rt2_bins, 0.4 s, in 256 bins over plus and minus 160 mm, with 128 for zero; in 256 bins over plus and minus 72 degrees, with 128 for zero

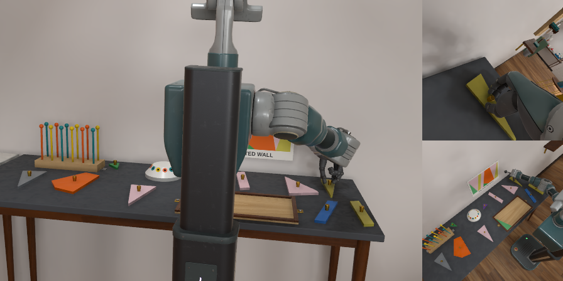R 696 -366 30, 0 -2 -100, 40 -92 2, 19, tips 14 30 125, 22 64 125, 4 63 125, -9 33 67, -20 34 61. Base. Camera -1041 -143 569, 96 14 -23, 15 -99 4

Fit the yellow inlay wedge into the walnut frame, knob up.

0 128 128 128 128 128 128 255 129 137 127 127 122 127 129 122 126 128 128 128 128 128 128 128 128 128
